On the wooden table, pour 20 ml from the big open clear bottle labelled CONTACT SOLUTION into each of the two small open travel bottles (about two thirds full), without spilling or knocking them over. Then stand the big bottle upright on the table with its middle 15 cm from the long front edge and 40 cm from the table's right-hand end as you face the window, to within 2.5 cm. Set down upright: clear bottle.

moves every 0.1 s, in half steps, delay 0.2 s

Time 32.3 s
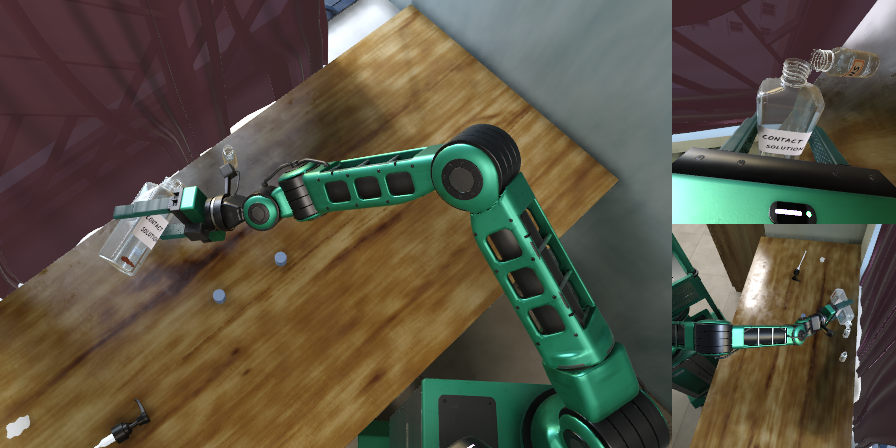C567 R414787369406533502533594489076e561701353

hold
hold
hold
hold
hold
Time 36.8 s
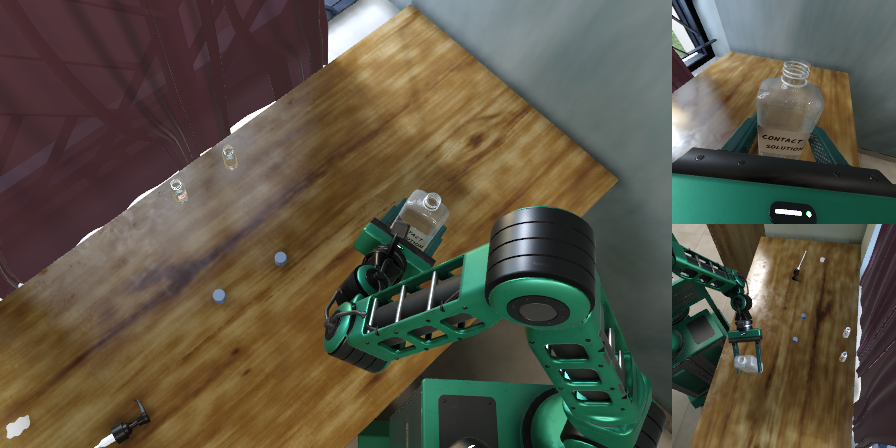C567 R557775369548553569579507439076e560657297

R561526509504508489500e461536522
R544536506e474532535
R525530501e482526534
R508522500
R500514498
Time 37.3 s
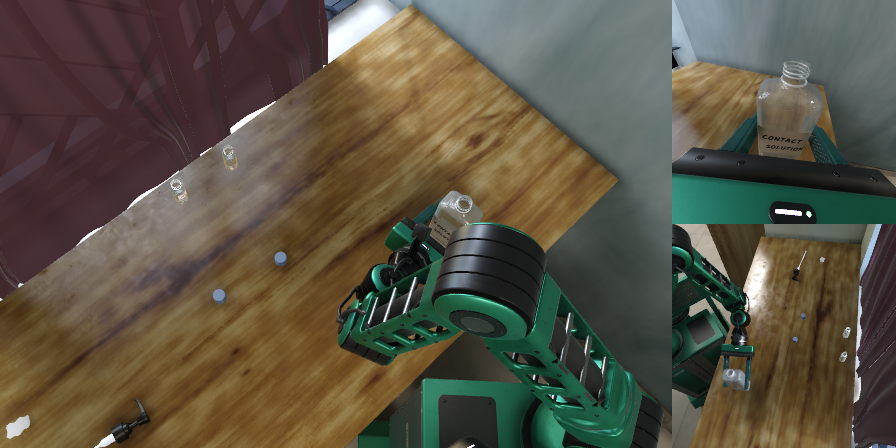C567 R576781372562542566573500432076e549664297

R499508496
R499504496
hold
hold
hold
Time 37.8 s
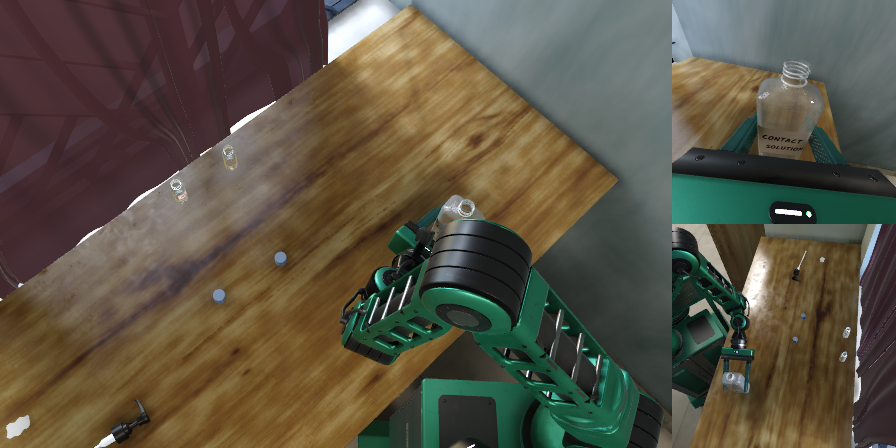C567 R577785372562542566573500432076e547667299

R498502498500500500539
hold
hold
hold
hold
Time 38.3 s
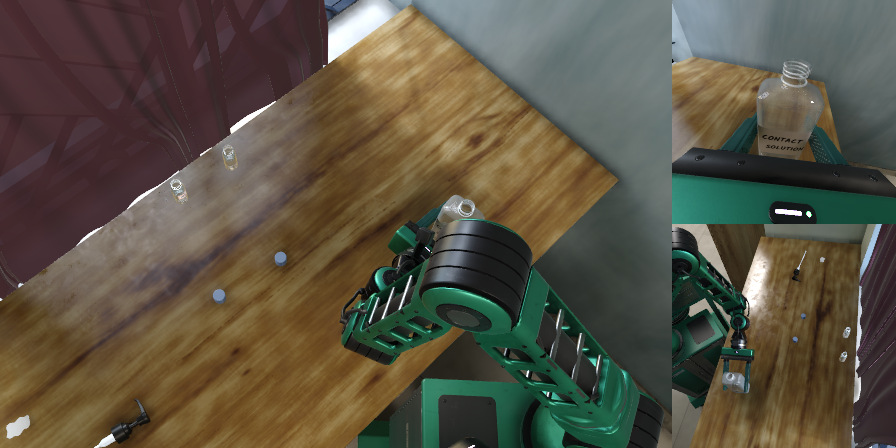C567 R578785372562543566573500432076e547667299

hold
hold
hold
R499496494500500500513
R494494491
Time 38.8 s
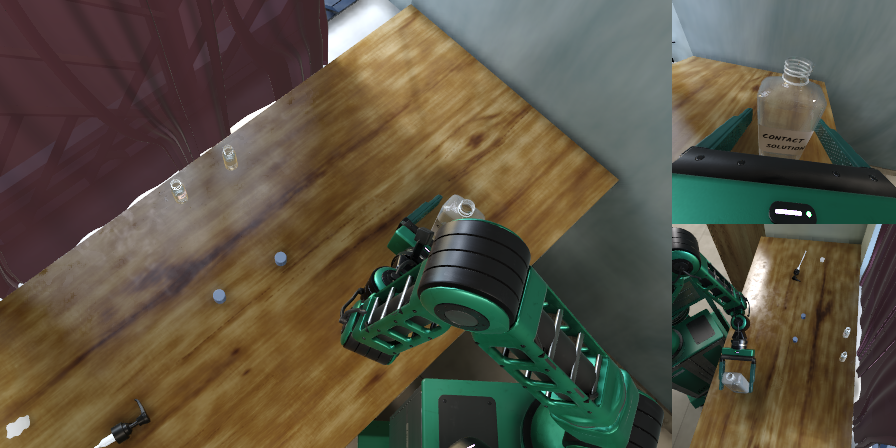C567 R577785372562543566573500432115e547667299

R486488482498500502500
R477482474497500505500
R469474463493500505500
R461468457489500508500
R456462451488500512500
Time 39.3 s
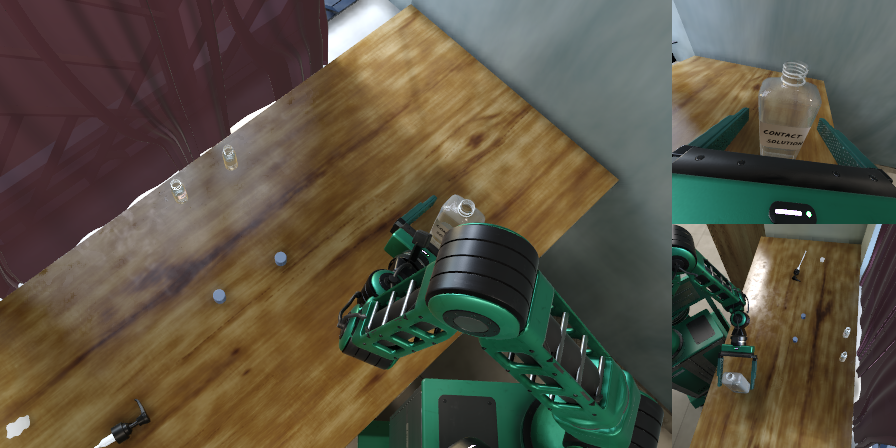C567 R575783369561544566573500432128e549665296

R456460451488502512500
R459460455486502513500
R466464462488500510500
R474468468491500508500
R477474476493500507500
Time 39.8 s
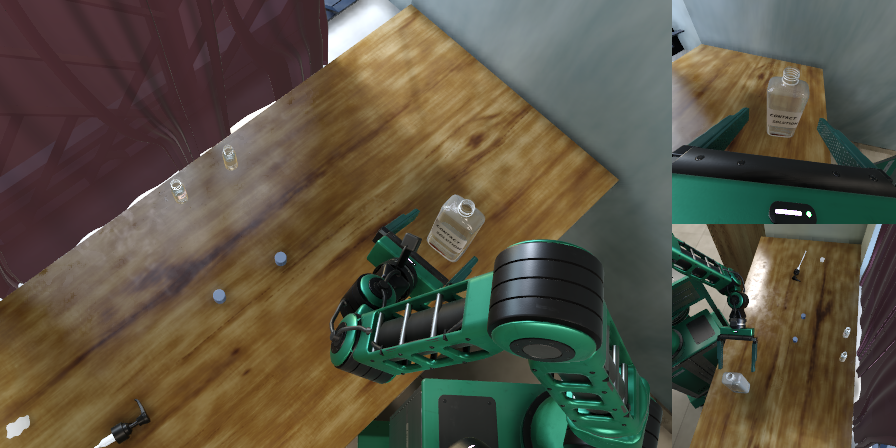C567 R563773357556558559573500431128e562653287

R484480483
R491486487498500502500
R495492493
hold
hold
